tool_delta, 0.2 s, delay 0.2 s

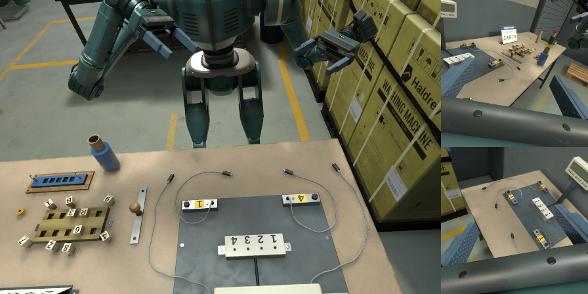R -126 318 593, 70 50 -52, -37 -37 -85, 110. L 228 417 657, -83 9 -55, -56 -4 83, 110. Base. Camera 1493, -7 76 65, 100 9 0

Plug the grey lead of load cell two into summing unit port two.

R501499501500500500500 L499499498500500500500 B503547500
